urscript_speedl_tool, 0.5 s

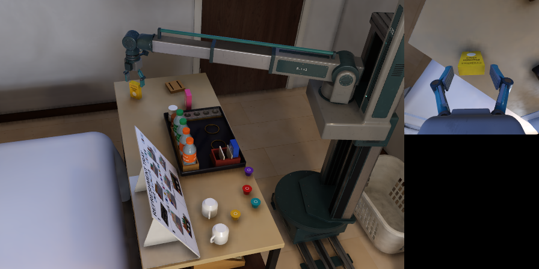R -286 1135 1685, 0 100 0, 86 0 -50, 76. Base. Camera 1225, 2 66 75, 100 -4 0

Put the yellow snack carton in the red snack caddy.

speedl(in_tool([0.001, 0.001, 0.006, 0.01, -0.01, 0.00]), a=5)
rq_move(119)
set_base([0.000, 0.000, 0.000])
